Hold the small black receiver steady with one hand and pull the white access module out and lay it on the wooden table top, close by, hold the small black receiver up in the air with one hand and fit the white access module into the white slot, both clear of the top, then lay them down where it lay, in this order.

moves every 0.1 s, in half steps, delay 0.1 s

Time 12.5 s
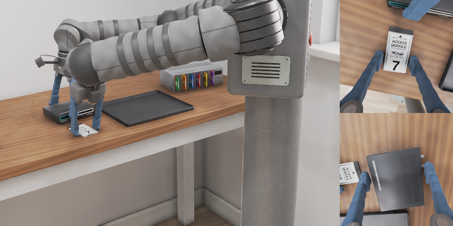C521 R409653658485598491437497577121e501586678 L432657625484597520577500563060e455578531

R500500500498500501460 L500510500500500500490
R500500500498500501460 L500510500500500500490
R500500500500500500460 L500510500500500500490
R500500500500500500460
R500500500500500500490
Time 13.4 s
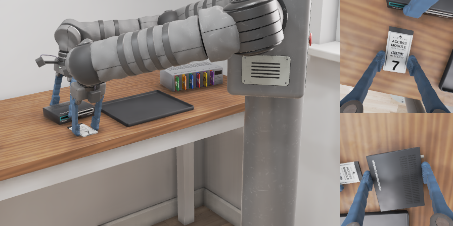C521 R409653658484598491437497577109e501586678 L432657625484597520577500563051e455578531

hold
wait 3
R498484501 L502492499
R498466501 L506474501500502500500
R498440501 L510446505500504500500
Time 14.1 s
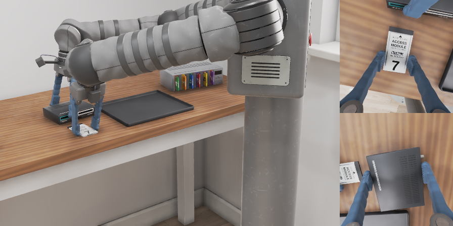C521 R409652658484598491437497577109e501585679 L432657625484597520577500563051e454577531

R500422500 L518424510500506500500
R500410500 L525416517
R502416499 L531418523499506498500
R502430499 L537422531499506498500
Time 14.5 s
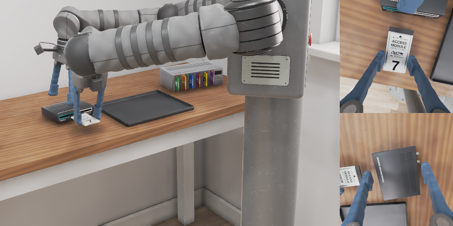C521 R409641658484598491437497577110e501580681 L435646626484597520579500561051e453572531

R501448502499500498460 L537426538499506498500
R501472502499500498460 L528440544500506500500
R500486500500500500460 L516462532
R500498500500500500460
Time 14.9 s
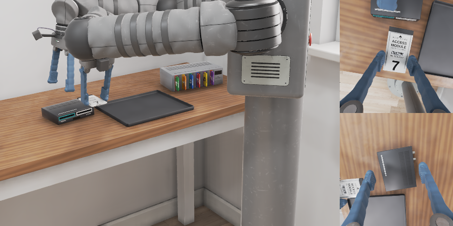C521 R409630658484598491437497577091e500574682 L441632633485597521581500558051e454563537

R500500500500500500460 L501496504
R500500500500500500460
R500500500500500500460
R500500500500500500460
